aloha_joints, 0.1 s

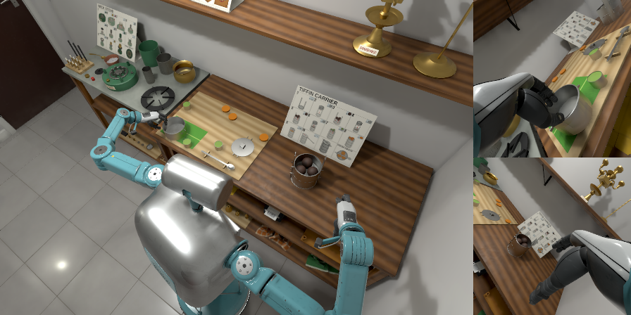R joints 116 87 -50 113 113 -87 7, 381 -360 417, 23 13 -97, 84 48 26, 96, tips 15 -12 123, 21 106 124, 4 106 125. L joints 110 114 -107 75 145 -57 -79, 332 657 113, 33 -10 -94, -89 29 -35, 26, tips 15 -26 124, 21 -67 125, 4 -67 125. Torso joints 253. Base. Camera -68 -402 1296, 37 42 -83, 70 -71 -5
[1.911, 1.998, -1.870, 1.303, 2.533, -1.001, -1.386, 0.28, 0.015, -0.026, 0.124, 0.021, -0.067, 0.125, 0.004, -0.067, 0.125, 2.022, 1.527, -0.871, 1.976, 1.965, -1.527, 0.117, 1.00, 0.015, -0.012, 0.123, 0.021, 0.106, 0.124, 0.004, 0.106, 0.125, 0.253, 0.000, 0.000, 0.000]

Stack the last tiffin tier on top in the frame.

[1.932, 1.994, -1.914, 1.292, 2.549, -0.989, -1.413, 0.28, 0.015, -0.025, 0.124, 0.021, -0.068, 0.125, 0.004, -0.067, 0.125, 2.022, 1.525, -0.871, 1.976, 1.965, -1.528, 0.118, 1.00, 0.015, -0.012, 0.123, 0.021, 0.106, 0.124, 0.004, 0.106, 0.125, 0.253, 0.000, 0.000, 0.000]
